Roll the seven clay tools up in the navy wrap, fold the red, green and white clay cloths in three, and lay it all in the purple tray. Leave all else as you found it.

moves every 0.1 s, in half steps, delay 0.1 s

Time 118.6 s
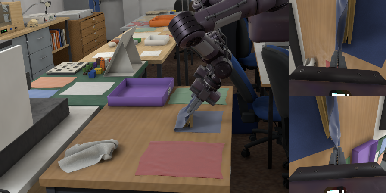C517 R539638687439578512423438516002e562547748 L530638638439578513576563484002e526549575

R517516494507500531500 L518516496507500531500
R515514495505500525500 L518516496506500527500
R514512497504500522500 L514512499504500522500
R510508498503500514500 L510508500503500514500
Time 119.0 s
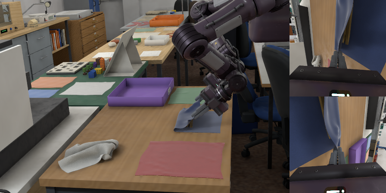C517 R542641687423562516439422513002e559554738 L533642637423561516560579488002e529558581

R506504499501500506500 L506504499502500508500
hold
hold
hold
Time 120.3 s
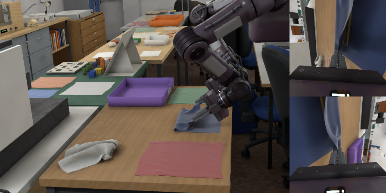C517 R541644687418555517447416511002e557557733 L532644637418554517553584489002e529561586

R490506502 L492504502
R492504502 L494502501500500502500
L496502501
R500500500500500502500
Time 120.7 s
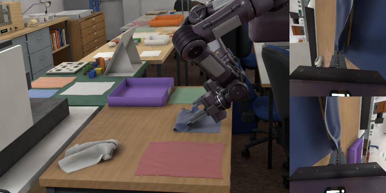C517 R539646688417553517448415511002e556556731 L530646637417553517552585489002e528559589

hold
hold
hold
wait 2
R500496500 L502498500
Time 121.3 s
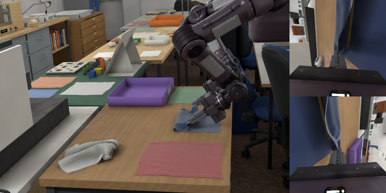C517 R539646688417553517448415511002e556557731 L530646637417554517552584489002e528559589

R500494500500500498500 L500494500
R498488500499500494500 L496488501499500496500
R494482501498500492500 L492480502498500492500
R490474502498500488500 L488474502498500488500
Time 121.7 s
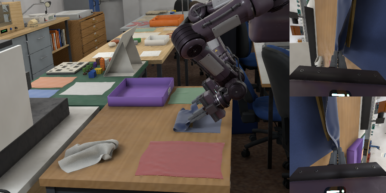C517 R538644688419556517445417511002e556554733 L528643638419556517555583489002e527557587

R486470501497500486500 L488472502498500488500
R484474503498500488500 L483472506498500490500
R480478504498500492500 L478478504498500492500
R472482504499500496500 L473484506
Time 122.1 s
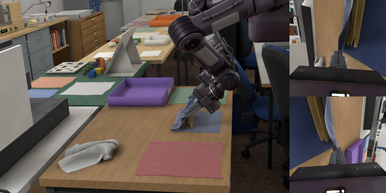C517 R533638688424563516438423513002e556547739 L524638638424563516562578487002e525549583

R469488507 L469488507500500498500
R467492507 L467490507e485452534
R467494507500500498500e477456476 L465492507e488450539
R467496507e476456472 L467496507e492450539
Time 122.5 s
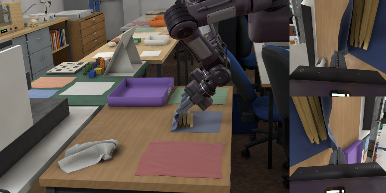C517 R527636690425564516437423513002e554541738 L517636640425564516563577487002e522542587

R469500507 L469500507e494454540
R472508504 L473510506e496462542
R474516503 L475516507e498472541
R480520504 L481520506e501484536
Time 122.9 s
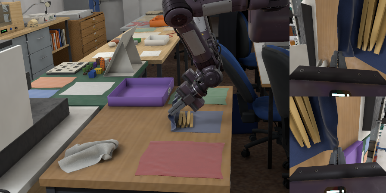C517 R519638691425564516437424513002e549532730 L509638642425564516562577487002e521532597

R488520502 L488520502e504494528
R500516498 L500514500e502500520
R514510497 L514510497
R523506495 L523508495
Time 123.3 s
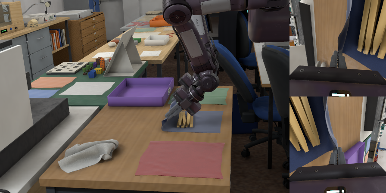C517 R518642692425565516437424513002e548533727 L508642642425564516563577487002e521533600

R527504494500500502500 L529504494
R527504494503500504500 L529502494500500502500
R527502494501500504500 L527502494501500504500
R525502495501500506500 L527502494501500506500
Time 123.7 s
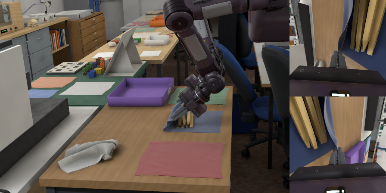C517 R523643691424563516438423512002e549538729 L514643641424563516562577487002e521537598

R525502495501500506500 L526502497501500506500
R525500495501500506500 L525502495501500506500
R525498493501500506500 L525500495501500506500
R525500495501500506500 L527500494502500508500
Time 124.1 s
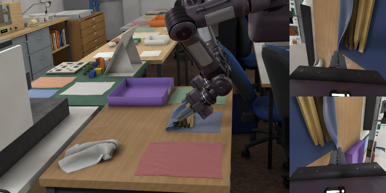C517 R529644689422560517441420512002e552545731 L520644639422560517559580488002e523547593

R525502495501500506500 L527500494502500508500
R525502495501500506500 L525500495501500506500
R523500495501500506500 L523500495501500506500
R520500496501498506500 L522500497
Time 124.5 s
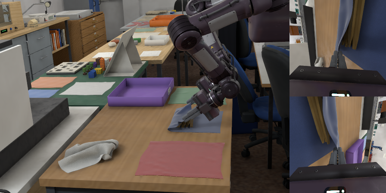C517 R533644689420557517444418511002e553549732 L524644638419556517555583489002e525552590

R518500496501498506500 L518500496501500504500
R511500496 L512500498
L508500498500500502500
hold
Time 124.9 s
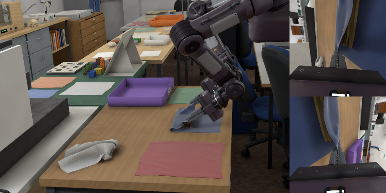C517 R536644688418555517446416510002e554552731 L528644638418554517553584489002e527556589

R502498500
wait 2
R502500500500502500515 L502500500500500500515
R502500500500502500505 L502500500500500500505
R502498500500500500507 L502498500500500500507
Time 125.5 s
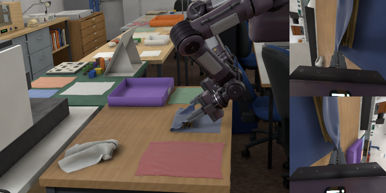C517 R536645688418555517446416511002e555553732 L528645638418554517553584489002e527556589

R502500500 L502498500
R504500499500500502513 L502500500500500500514
R504502499 L504502499
R504502499500500500519 L506502499500500500506
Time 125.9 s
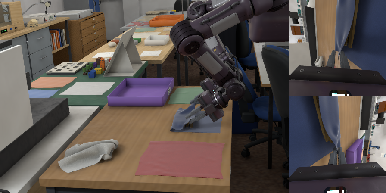C517 R536645688418554517447416510003e554553731 L528645638418555517554584489016e527556589

R506500499 L506502499
R510500500498500500518 L508500498500500500518
R516496499 L516496497e506514491
R523492495 L521492494e509518484
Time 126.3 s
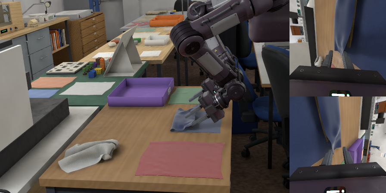C517 R538645688418554517447416511040e555554731 L529645638418555517554584489040e528558588

R532490495 L529490490e508516480
R534488495 L533486491e508514480
R532488495 L531488492e508512482
R526490497 L525490493
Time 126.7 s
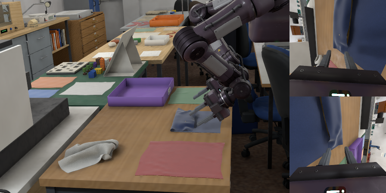C517 R544643687418555517447416511040e558557734 L535643636418555517554584489040e530561583

R518492498 L515494495
R510496498 L508496498
hold
hold
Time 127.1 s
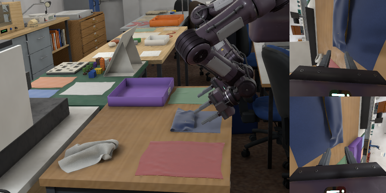C517 R547642686418555517447416511040e559558735 L538642635418555517554584489040e531562582

R502498500500500498540 L504498499502498500500
R500498500499500496500 L504498497504496499500
R496496499498500490500 L507498494509494496500
R492494500496500482500 L509498494515490493500
